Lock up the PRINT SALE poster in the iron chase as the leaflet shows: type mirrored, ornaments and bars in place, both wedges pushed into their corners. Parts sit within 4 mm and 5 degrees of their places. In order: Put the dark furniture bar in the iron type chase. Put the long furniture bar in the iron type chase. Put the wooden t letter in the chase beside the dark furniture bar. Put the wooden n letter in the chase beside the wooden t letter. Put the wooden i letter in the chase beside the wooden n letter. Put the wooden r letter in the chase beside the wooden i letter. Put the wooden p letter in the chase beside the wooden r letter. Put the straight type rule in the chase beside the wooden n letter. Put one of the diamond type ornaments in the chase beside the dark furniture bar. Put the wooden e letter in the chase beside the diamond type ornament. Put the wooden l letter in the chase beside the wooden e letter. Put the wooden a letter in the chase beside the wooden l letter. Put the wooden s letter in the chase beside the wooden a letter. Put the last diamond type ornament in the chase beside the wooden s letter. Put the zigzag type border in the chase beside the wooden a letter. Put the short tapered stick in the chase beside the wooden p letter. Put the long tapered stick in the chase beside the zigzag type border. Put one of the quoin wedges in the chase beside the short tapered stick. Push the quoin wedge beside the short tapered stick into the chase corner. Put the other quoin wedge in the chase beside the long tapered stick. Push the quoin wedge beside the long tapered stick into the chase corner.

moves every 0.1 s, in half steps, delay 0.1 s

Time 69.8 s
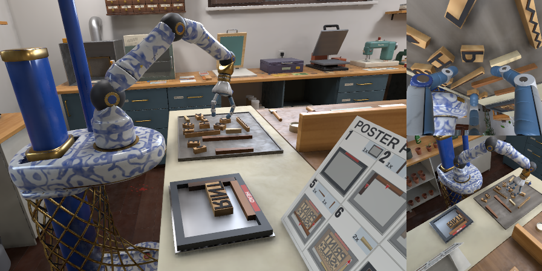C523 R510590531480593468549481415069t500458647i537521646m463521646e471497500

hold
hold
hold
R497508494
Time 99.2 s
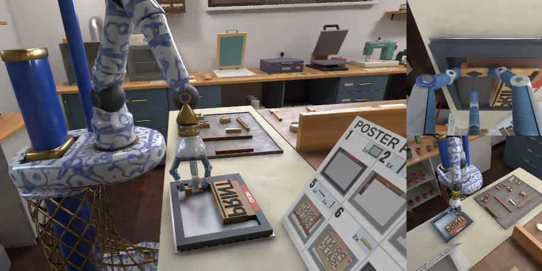C523 R487602403504597474594487468052t500464647i531519647m474515645e448472442

Rt500498500i502501500m498501500
Rt500498500i503501500m497502500
Rt500497500i503501500m497502500
Rt500498500m495503501
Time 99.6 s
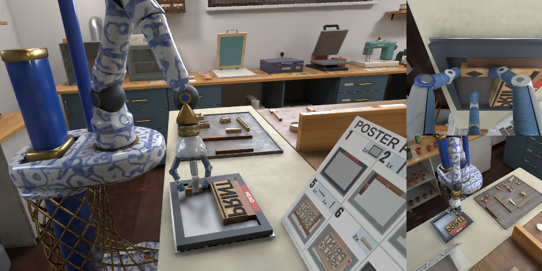C523 R487602403504597474594487468057t500462647i533520647m471517645e448472442

hold
hold
hold
hold
R500498498i502500500
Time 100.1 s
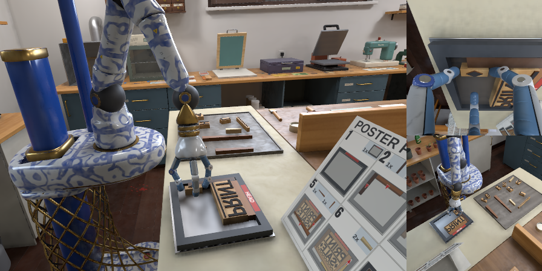C523 R487602403505597474594487468062t500460647i534520647m467519646e448472442

R501494494
R501490494i501500500
R500484498m499500500
R498478500i499500500m499501500
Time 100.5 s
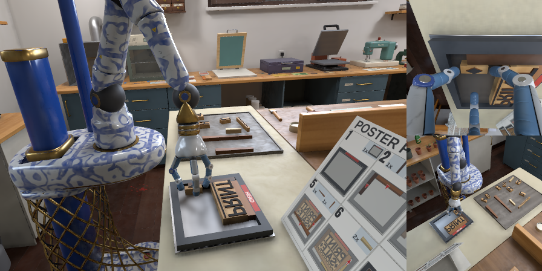C523 R487600403505597474594487469063t500460647i535520647m467519646e446471442

R498474502t500497500i501501500m496502500
R499474512
R499478528500502500500i502501500
R500482550498506500500
